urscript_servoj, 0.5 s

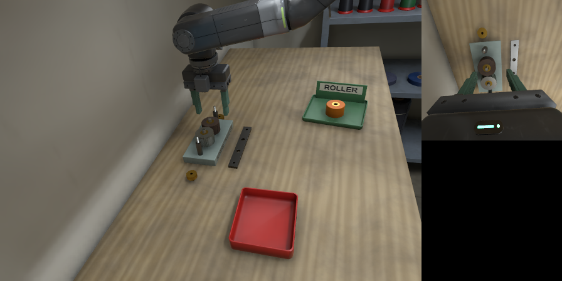R joints -5 59 40 0 81 -87, 755 0 102, -1 0 -100, -100 -4 1, 66. Torso joints 415. Base. Camera 461 625 526, 36 -71 -61, -93 -35 -14
servoj([-0.0942, 1.0358, 0.7038, 0.0009, 1.4079, -1.5195])
rq_move(101)
set_torso([0.415])
set_base([0.000, 0.000, 0.0000])

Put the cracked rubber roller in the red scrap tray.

servoj([-0.0882, 1.0674, 0.6411, 0.0005, 1.4351, -1.5251])
